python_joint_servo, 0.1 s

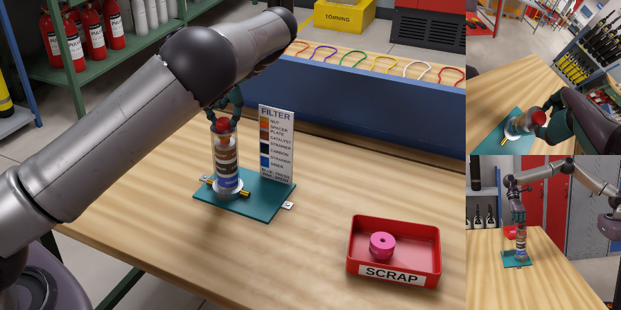R joints 21 61 51 59 -7 80 -100, 605 113 205, 0 -1 -100, -40 91 -1, 13, tips 14 26 124, 16 65 125, 7 44 71, -10 40 63, -21 39 57. Torso joints 712. Base. Camera -23 -532 762, 58 57 -59, 68 -73 -5
arm.servo_j([0.367, 1.072, 0.886, 1.030, -0.126, 1.402, -1.738])
arm.gripper.move(0.013)
arm.move_thumb(0.014, 0.026, 0.124)
arm.move_index(0.016, 0.065, 0.125)
arm.move_middle(0.007, 0.044, 0.071)
arm.move_ring(-0.010, 0.040, 0.063)
arm.move_little(-0.021, 0.039, 0.057)
torso.move(0.712)
base.move(0.000, 0.000, 0.000)

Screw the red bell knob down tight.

arm.servo_j([0.492, 0.864, 0.814, 1.395, 0.025, 0.850, -1.279])
arm.gripper.move(0.000)
arm.move_thumb(0.017, 0.045, 0.119)
arm.move_index(0.019, 0.046, 0.119)
arm.move_middle(0.007, 0.044, 0.068)
arm.move_ring(-0.010, 0.040, 0.061)
arm.move_little(-0.020, 0.040, 0.055)
